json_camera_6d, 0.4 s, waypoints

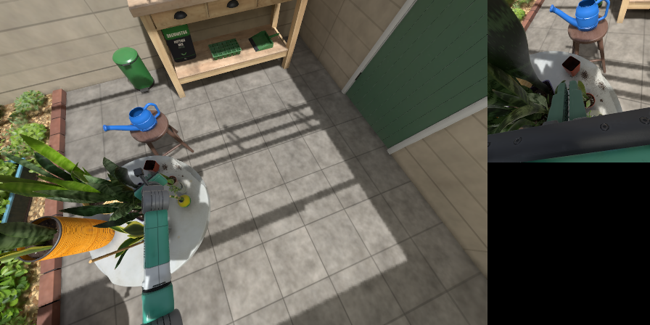R -412 66 704, -56 -28 78, 70 -67 26, 4. Camera 1524, 0 -36 -93
{"arm": {"position": [-0.412, 0.066, 0.704], "rotation": [-0.453, -0.690, -0.565, 0.695, -0.670, 0.260], "gripper": 0.004}}

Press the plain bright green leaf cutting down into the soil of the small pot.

{"arm": {"position": [-0.411, 0.064, 0.705], "rotation": [-0.443, -0.699, -0.562, 0.711, -0.655, 0.254], "gripper": 0.007}}
